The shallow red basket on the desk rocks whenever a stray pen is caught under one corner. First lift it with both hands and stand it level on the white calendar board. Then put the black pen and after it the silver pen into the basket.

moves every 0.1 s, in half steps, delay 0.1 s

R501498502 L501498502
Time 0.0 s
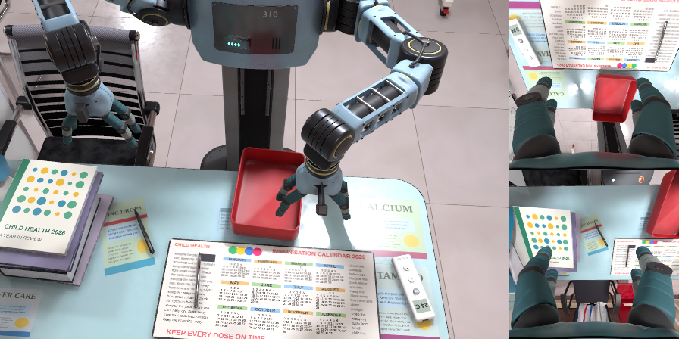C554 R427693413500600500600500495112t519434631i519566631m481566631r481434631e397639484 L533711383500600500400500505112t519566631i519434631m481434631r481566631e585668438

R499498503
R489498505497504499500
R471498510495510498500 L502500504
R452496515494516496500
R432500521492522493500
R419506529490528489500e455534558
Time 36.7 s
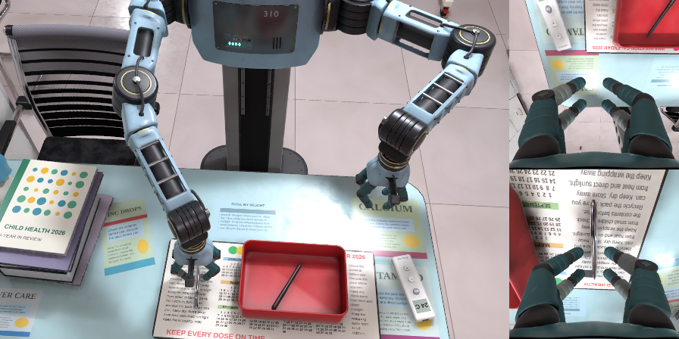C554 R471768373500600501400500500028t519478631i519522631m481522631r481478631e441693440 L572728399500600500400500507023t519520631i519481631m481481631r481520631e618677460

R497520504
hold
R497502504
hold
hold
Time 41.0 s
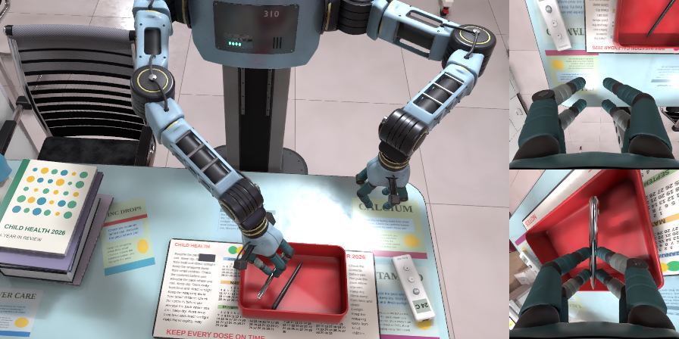C554 R517757370535592481420540544005t519489630i519510631m481509630r481488630e450691440 L572728399500600500400500507023t519520631i519481631m481481631r481520631e618677460

R499562503
R497536504497500499500
R497516504
hold
hold
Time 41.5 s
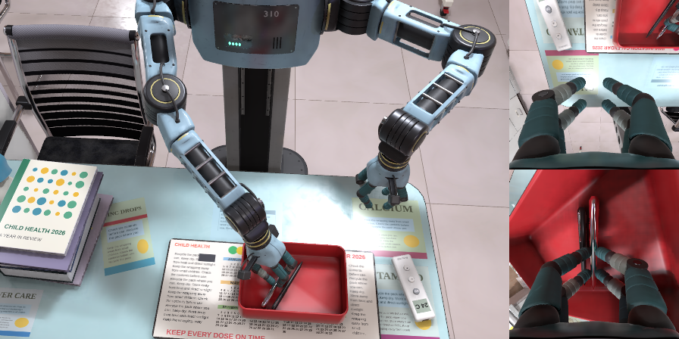C554 R519769370536591479421542545005t519489630i519510631m481509630r481488630e455698441 L572728399500600500400500507023t519520631i519481631m481481631r481520631e618677460

hold
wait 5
R496494502t500505498i500493497m500492497r500508497
R497492504t500499500i500499500m500499500r500499500
R497492504t500498500i500502500m500502500r500498500
Rt500496500i500504500m500504500r500496500
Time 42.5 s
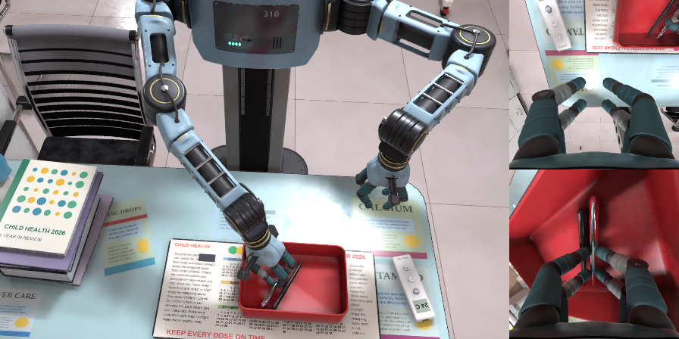C554 R519769370536591479421542545007t519488631i519511631m481510631r481487631e454698441 L572728399500600500400500507023t519520631i519481631m481481631r481520631e618677460

hold
hold
Rt500499500i500503500m500504500
Rt500499500
R497486504t500488500i500513500m500514500r500488500
R497464504t500485500i500515500m500515500r500486500
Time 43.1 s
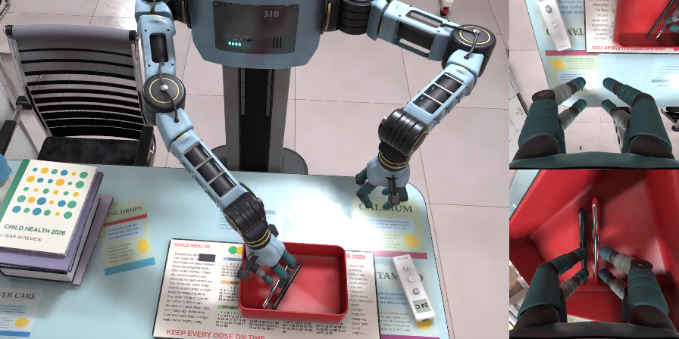C554 R519768370536591479421542545015t519484630i519516631m481515631r481484631e454698441 L572728399500600500400500507023t519520631i519481631m481481631r481520631e618677460

R497432504e479458490
R497402504t500494500r500493500
R492380506
R486368512
R470372524
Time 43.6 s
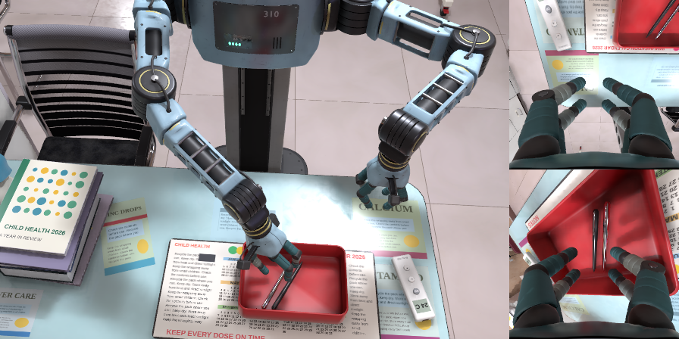C554 R518752371536591478421542545045t519470631i519530631m481530631r481470631e447686439 L572728399500600500400500507023t519520631i519481631m481481631r481520631e618677460

R447384542
R424406558
R407430569
R407452569
R419468561
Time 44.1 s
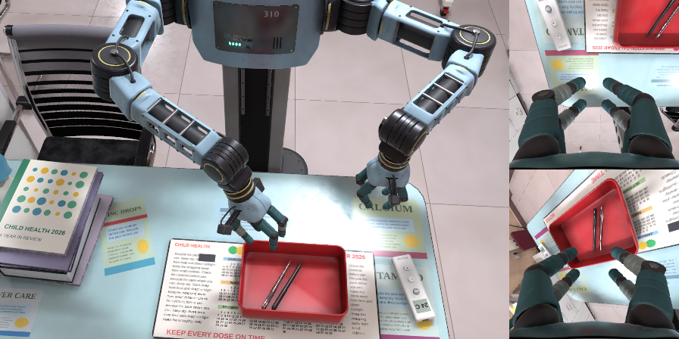C554 R506731380537590478422543545045t519470631i519531631m481530631r481470631e424674443 L572728399500600500400500507023t519520631i519481631m481481631r481520631e618677460

R443480546
R469488527
hold
hold
hold
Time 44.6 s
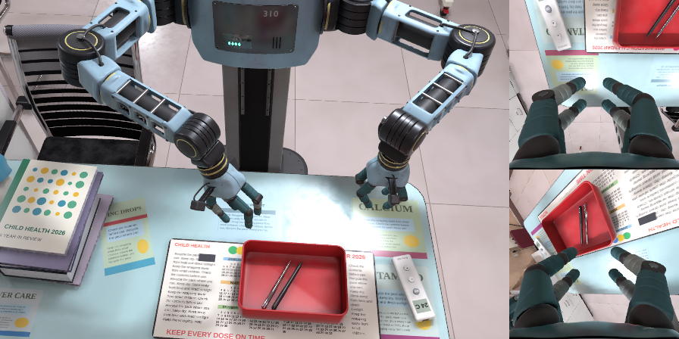C554 R497727387537591478421542545045t519470631i519531631m481530631r481470631e416672446 L572728399500600500400500507023t519520631i519481631m481481631r481520631e618677460

hold
hold
hold
hold
hold
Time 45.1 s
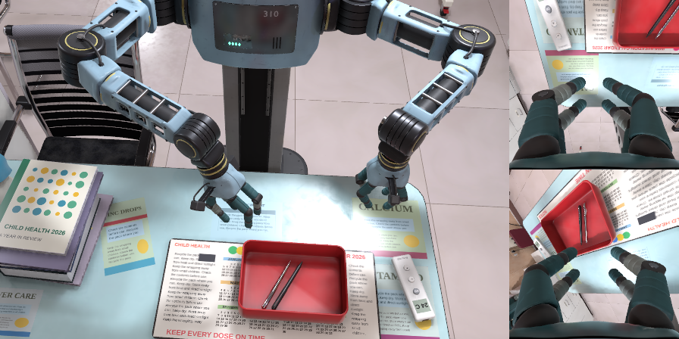C554 R497727387536591479421542545045t519470631i519531631m481530631r481470631e416672446 L572728399500600500400500507023t519520631i519481631m481481631r481520631e618677460

hold
hold
hold
hold
hold
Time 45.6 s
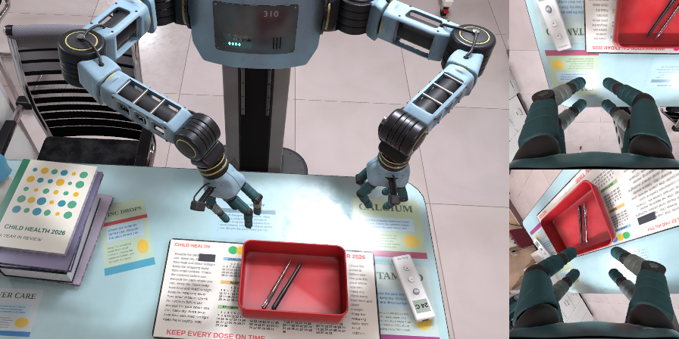C554 R497728387536591479421542545045t519470631i519531631m481530631r481470631e416672446 L572728399500600500400500507023t519520631i519481631m481481631r481520631e618677460

done
